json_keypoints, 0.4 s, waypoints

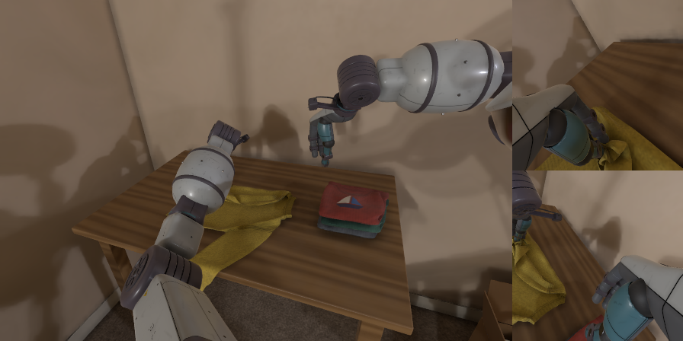R 759 -126 213, 0 0 -100, 99 -13 0, 36, tips 21 30 153, 30 87 155, 6 86 154. L 1002 180 40, 0 0 -100, -81 -58 0, 0, tips 17 -48 154, 33 -61 154, 5 -67 155. Base. Camera 139 238 551, 85 -23 -48, -29 -96 -5
{"right": {"points": [759.2, -125.7, 333.4, 731.0, -122.2, 213.4, 786.9, -129.3, 213.3], "thumb": [21.2, 29.8, 153.3], "index": [29.7, 86.6, 155.0], "middle": [5.7, 86.4, 154.5]}, "left": {"points": [1001.8, 180.1, 160.1, 993.8, 174.3, 40.0, 1010.0, 186.0, 40.1], "thumb": [17.0, -48.5, 153.5], "index": [33.4, -60.8, 154.0], "middle": [4.9, -67.3, 155.1]}, "base": [0.0, 0.0, 0.000]}

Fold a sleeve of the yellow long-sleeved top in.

{"right": {"points": [759.0, -125.4, 333.5, 730.6, -122.0, 213.6, 786.8, -129.1, 213.5], "thumb": [21.0, 29.0, 153.7], "index": [29.7, 87.3, 155.2], "middle": [5.7, 87.3, 154.5]}, "left": {"points": [1003.1, 179.2, 164.5, 993.6, 175.0, 44.5, 1010.7, 185.4, 44.4], "thumb": [24.3, -76.5, 142.3], "index": [28.7, -47.3, 147.0], "middle": [6.2, -56.3, 149.8]}, "base": [0.0, 0.1, 0.000]}
